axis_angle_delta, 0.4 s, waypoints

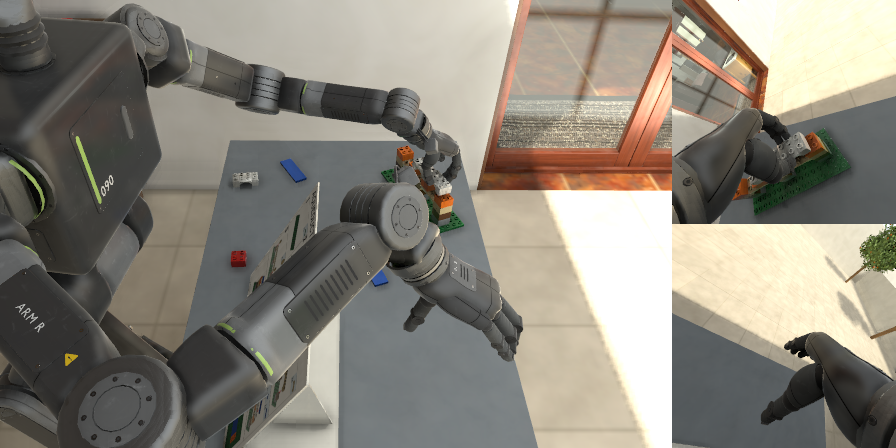R 567 -146 1095, 0 0 -100, 100 0 0, 96, tips 15 -12 123, 21 106 124, 4 106 125, -13 107 122, -28 104 102. L 559 444 873, 0 0 -100, -86 -50 -1, 26, tips 15 -29 124, 23 -69 125, 7 -69 125, -9 -41 57, -20 -38 54. Base. Camera 478 -599 1688, -11 72 -69, 99 15 0

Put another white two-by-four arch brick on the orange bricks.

right position: 0.0 0.0 0.0; rotation: -0.06 -0.99 -0.09 0.1; thumb: 0.0 0.0 0.0
left position: -0.1 0.0 -0.7; gripper: 1.1; thumb: 0.3 -2.7 -1.0; index: -0.1 1.3 -0.3; middle: -0.1 1.3 -0.5; ring: 0.0 0.0 0.0; little: 0.0 -0.1 0.0
base: 0.0 0.0 0.0
